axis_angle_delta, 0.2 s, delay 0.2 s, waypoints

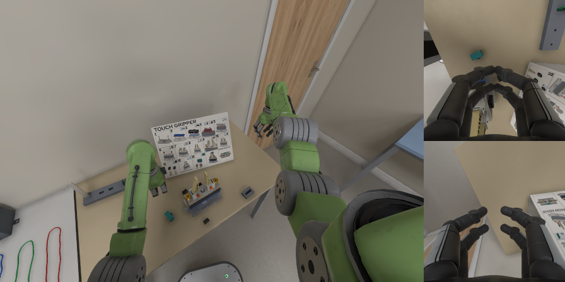R 663 -422 202, 0 0 -100, -1 100 0, 22, tips 18 -19 146, 18 19 147, -18 19 146, -18 -19 146. L 460 132 181, 2 0 -100, 98 19 2, 0, tips 18 7 146, 18 -7 146, -18 -7 146, -18 7 146. Base. Camera 112 -18 820, 66 -14 -74, -21 -98 0

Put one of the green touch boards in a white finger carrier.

right position: 0.0 0.0 0.0; rotation: -0.23 0.04 0.97 0.5; gripper: 2.3; index: 0.0 0.1 0.0; middle: 0.0 0.0 0.0; ring: 0.0 0.0 0.0
left position: 0.3 0.7 -5.1; rotation: -0.13 0.42 0.90 3.3; thumb: 0.0 -0.2 -0.1; index: 0.0 0.3 -0.1; middle: 0.0 0.3 -0.1; ring: 0.0 -0.3 -0.1
base: 0.0 0.0 0.0
